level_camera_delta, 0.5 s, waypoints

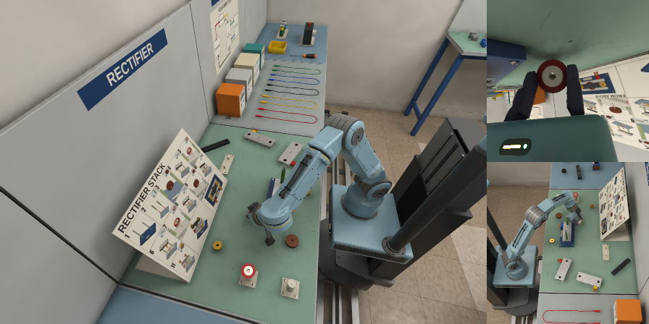R 3 772 463, -40 79 47, -76 0 -65, 41. Base. Camera 1684, -2 73 69, 100 3 0

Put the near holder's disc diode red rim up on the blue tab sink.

R499381500500500500491
